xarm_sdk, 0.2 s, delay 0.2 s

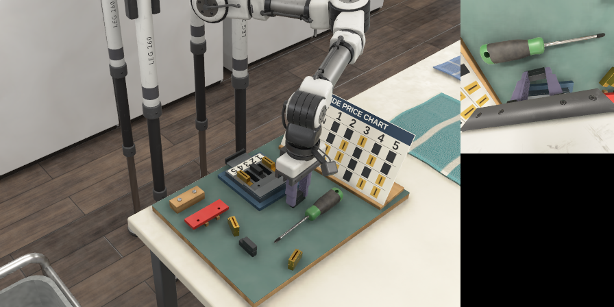R 767 -109 45, 1 -1 -100, 26 -97 1, 32. Camera 1483 -721 915, -66 41 -63, 52 85 0
arm.set_servo_cartesian([767.4, -109.0, 44.6, 179.2, -0.4, 15.2])
arm.set_gripper_position(250)

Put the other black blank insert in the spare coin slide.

arm.set_servo_cartesian([767.3, -109.2, 54.4, 179.2, -0.3, 15.2])
arm.set_gripper_position(0)
